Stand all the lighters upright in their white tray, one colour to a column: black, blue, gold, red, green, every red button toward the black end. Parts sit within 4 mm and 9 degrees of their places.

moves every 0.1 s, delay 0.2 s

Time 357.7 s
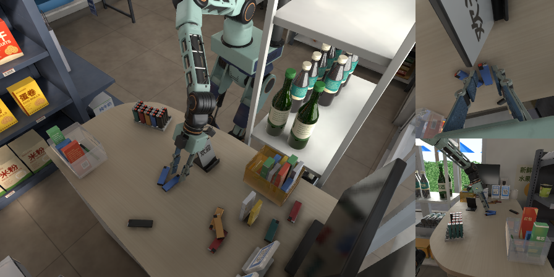C551 R476706378469590470572501430034e489601475

R501510500
R500507500500501500479
hold
hold
hold
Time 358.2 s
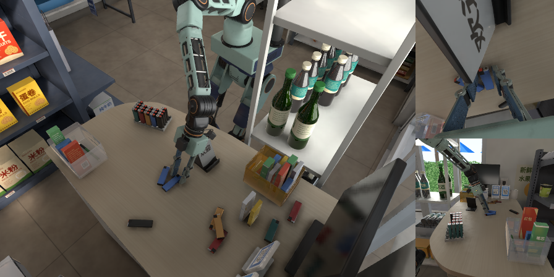C551 R477710378469590470571500429026e490603474

hold
hold
R500499500
R500491500
R500479500499501499500
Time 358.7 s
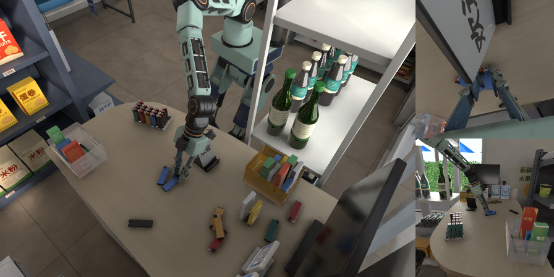C551 R477710378469590470571500429022e490603474

R499458502493508494500
R497442505485516488500
R497434508481521483500e490458545
R496437509480524479500e491463547
R494448511480527476500e494468546
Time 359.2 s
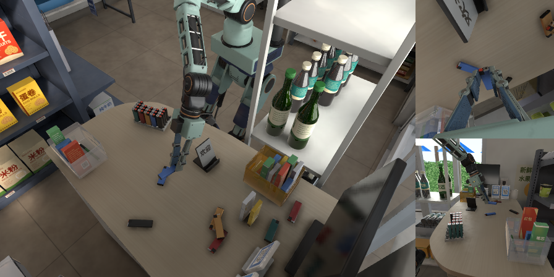C551 R476686380475587457553475419022e488587488

R493460514480528473500
R493473517480528472500
R492483519481529471500
R492492520483529470500
R491498521484528470500
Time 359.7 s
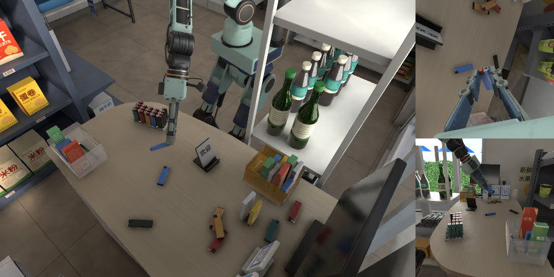C551 R473666389487575435486434426022e488571510

R492504520485528470500
R493508520485529470500
R493513518485529470500
R493519516485528471500
R495532513484528471500
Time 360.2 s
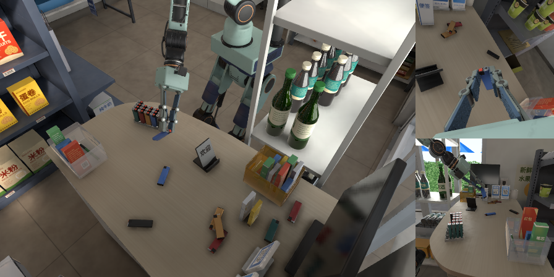C551 R469669400487559420420446474022e494566515

R497542510484528471500e468530481
R498551508484525473500e455546478
R498552507485521477500
R500538504491512487500
R500518500497504496500
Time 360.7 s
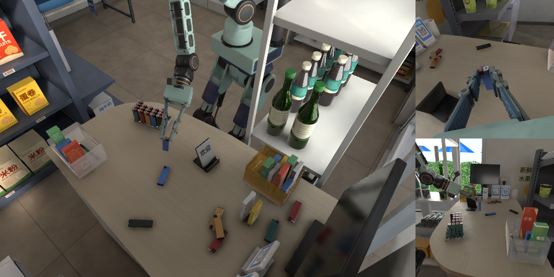C551 R467692405473543414404496528022e476585505

R501508499
R500507500500500500518
R499504500
hold
hold
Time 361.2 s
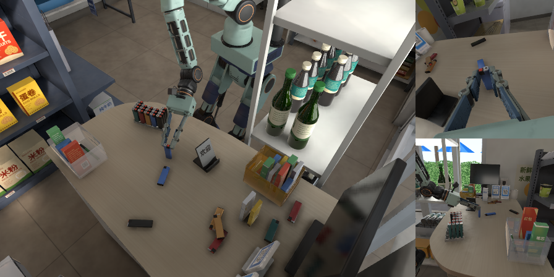C551 R467698405471541414405500531029e472592503

hold
hold
hold
hold
R500499499505500498500
R499497499511500497500
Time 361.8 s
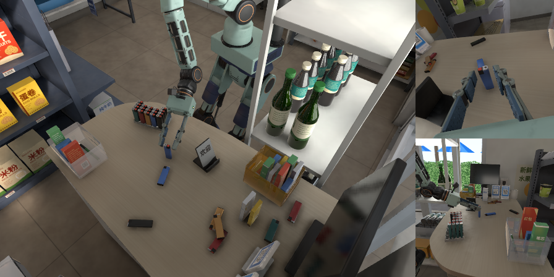C551 R467698405471542414405500531040e472592503

R499495498518500495500
R499494497523500493500
R499493496525500492500
R500494496525500492500
R501494495525500492500
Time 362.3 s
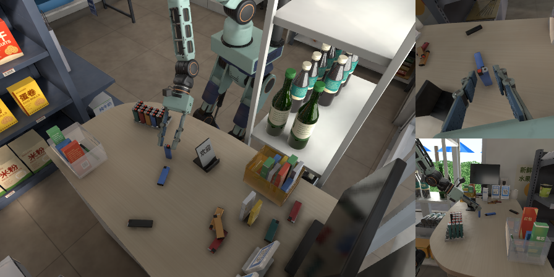C551 R466696404476567430405499531040e489576501

R501493495524500492500
R499493494524500493500
R498495496524501494500
R498498498519501495500
R499500499512500497473
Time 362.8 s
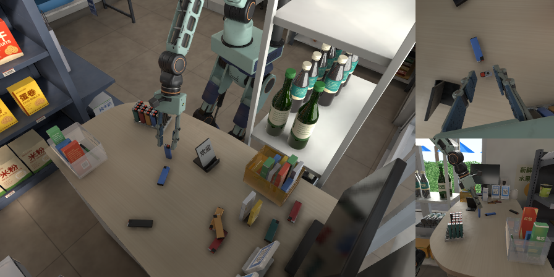C551 R466692402490594466405501531040e511576483

R499500500506500499500
hold
hold
hold
hold
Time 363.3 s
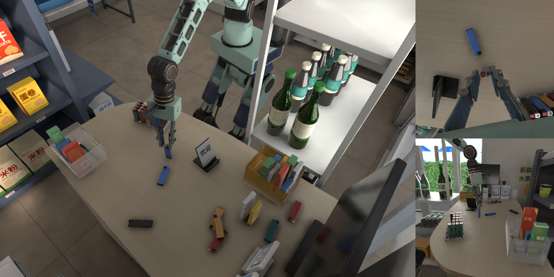C551 R466692401494598482405500532021e511581478

hold
R500501500500500500490
hold
hold
hold
hold
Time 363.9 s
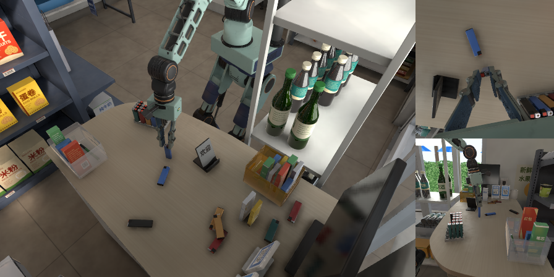C551 R466692401494598482405500532020e511581478

R500492501
R502485506
R508484527499500500500
R514489550498501501500
R515493560497501501500
R514496562497501501500
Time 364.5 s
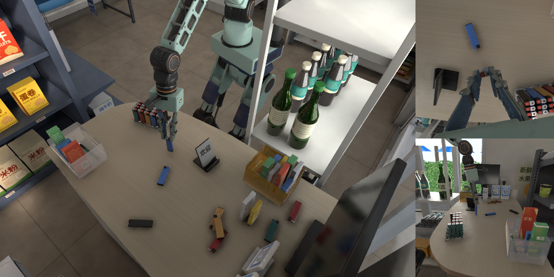C551 R469686413492598479405499532020e514570488

R508497562497501500500
R502496563497501500500
R495496564496501501500
R487496560495501502500
R473496544495502501500
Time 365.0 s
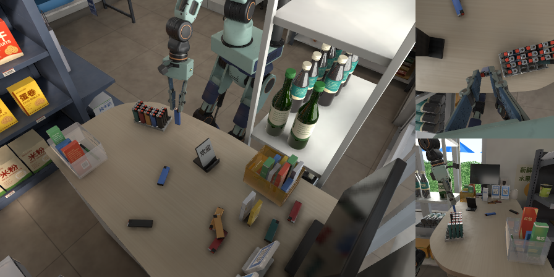C551 R473684447489595471406500534020e519556515

R461498526495502501500
R462504503496501501500
R471510487
R484511484
R494507489
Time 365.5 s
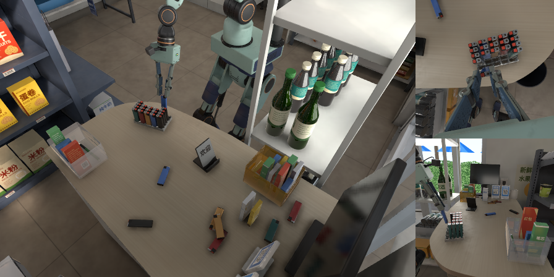C551 R456685458487592464407501536020e511556521

R499502495499501501500
hold
hold
hold
hold
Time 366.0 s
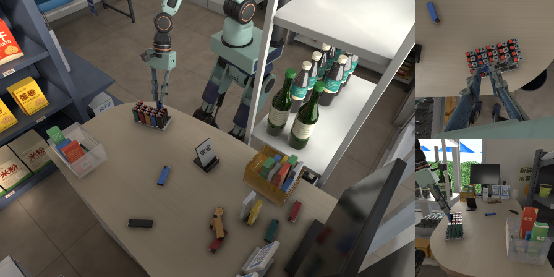C551 R455687455486592464407500537020e509558518

R499501500
R499502500
R500504501
R501504501
R500504499502499499500
R499503497504499498500
R498503496506500498500
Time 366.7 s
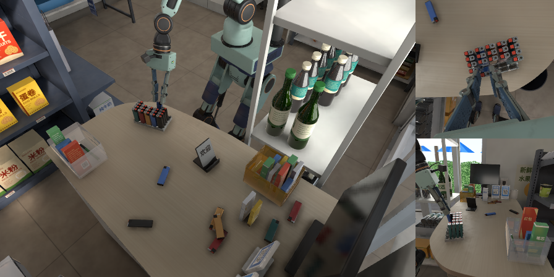C551 R455689455486592464407500537020e507559517

R498502496506501498500
R499502496506500498500
R498503495505500498500
R498503495505500499500
R499502497504500499500
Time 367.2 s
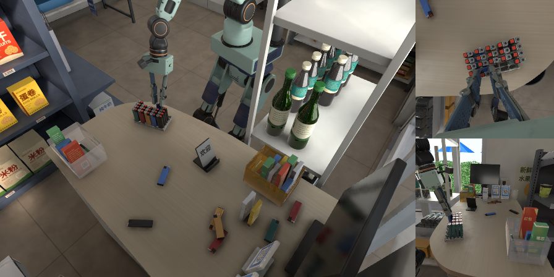C551 R454690453491596474407501536020e508561509

hold
hold
hold
R500500500500500500510
R500500500500500500508
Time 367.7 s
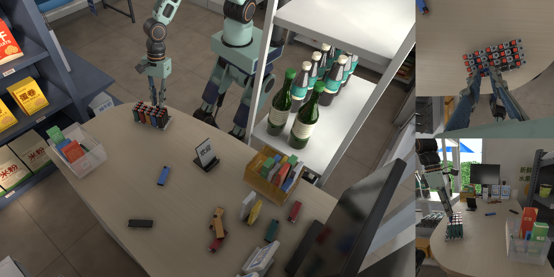C551 R453691452492597478407501536020e508562507

hold
hold
hold
R500496500
R500487500500500500505
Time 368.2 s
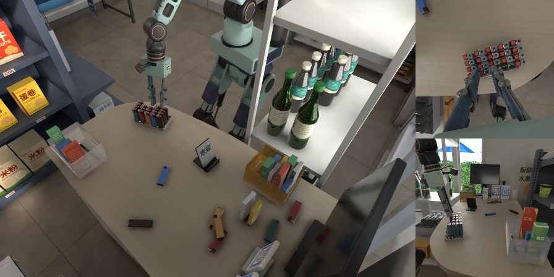C551 R453690452492597478407501536029e508562507

R507473506498509497500
R519460516494522493500
R529457516491532489500
R534463506490536486500
R536473487490537484500
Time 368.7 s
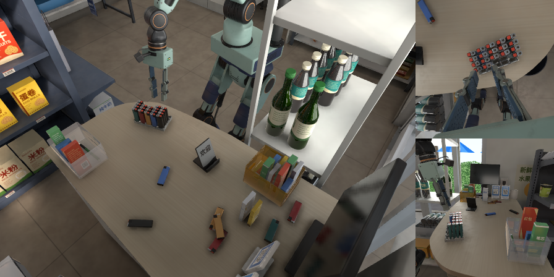C551 R459677456493596473418510556034e519555519

R537482468491534484500
R537489455493531484500
R535494448493528485500
R533496445493526486500
R532497444494524486500
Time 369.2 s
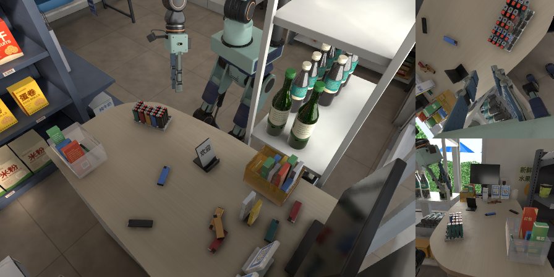C551 R478665442498591460474539588034e527552524

R531499444494522486500
R530501443494521486500
R528503442494521486500e504512467
R527504442495521485500
R527507441495521485500
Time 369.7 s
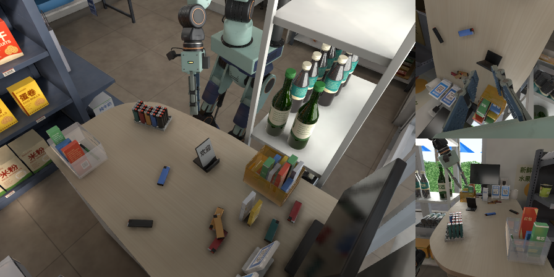C551 R495664411502587450524548584034e528557508

R524510441494522485500
R521514441494522483500
R519518441494522482500
R514525443495521482500
R509531445495521482500
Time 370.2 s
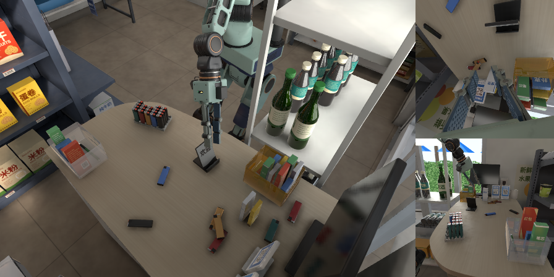C551 R508670378505581441569539561034e530569486

R503538448495520482500
R497544451495519482500
R494546456495518482500
R493546460496517483500
R494536472497511489500
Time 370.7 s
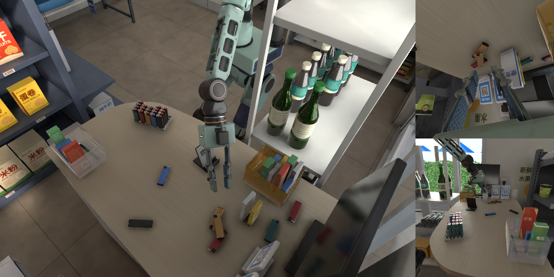C551 R512689350509574433595513527034e525593465

R496523487498505495500
R497509497498502499500
hold
hold
hold
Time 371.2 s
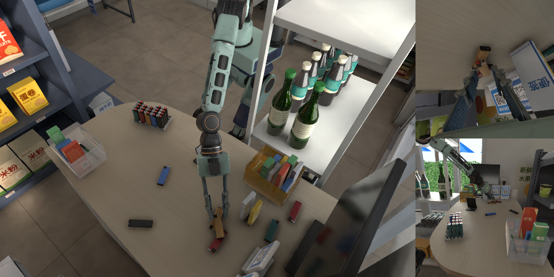C551 R510703340510570430599500514034e521605459

hold
R499501500
R499503500500499500500
R499505500
R500506500
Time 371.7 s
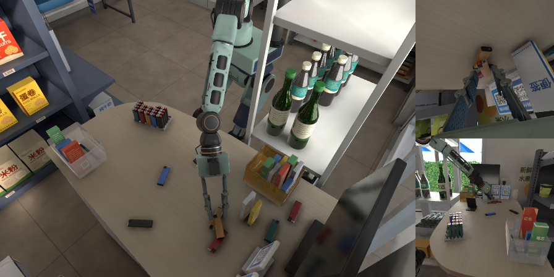C551 R510703340510570429599501514034e520605459

R500506500
R500506500
R500505500
R500504500
hold
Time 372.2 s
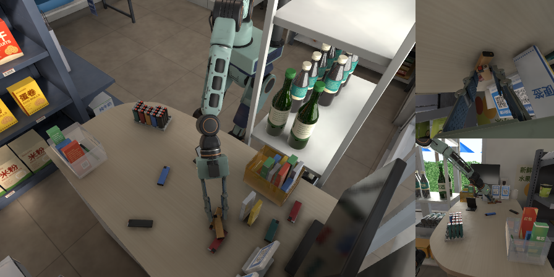C551 R510707340510570430599500514034e519607459

hold
hold
R500500500500500500480
hold
hold
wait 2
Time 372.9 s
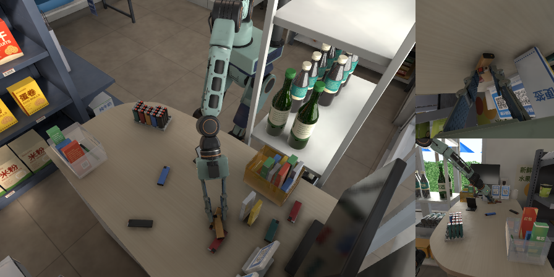C551 R510707340510570429599500514023e519608459

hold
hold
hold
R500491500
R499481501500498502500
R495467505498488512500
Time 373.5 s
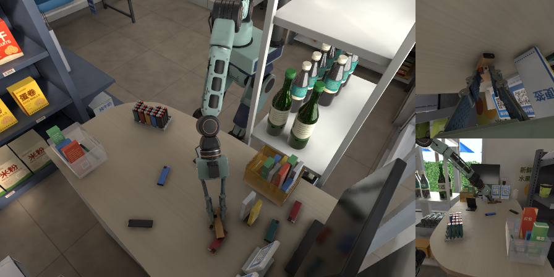C551 R510706340510570429599500514022e519607459

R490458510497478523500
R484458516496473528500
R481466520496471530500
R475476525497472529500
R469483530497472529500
